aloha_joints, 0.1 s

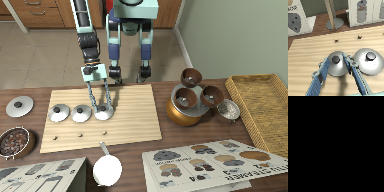R joints 46 55 31 100 126 9 7, 689 -148 54, 70 16 -70, 22 -97 0, 46. Torso joints 377. Camera 1025 -44 684, -52 12 -85, 8 99 9
[0.800, 0.968, 0.542, 1.748, 2.207, 0.151, 0.130, 0.33, 0.377]

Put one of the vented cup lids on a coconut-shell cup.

[0.793, 0.966, 0.534, 1.753, 2.283, 0.161, 0.051, 0.08, 0.378]
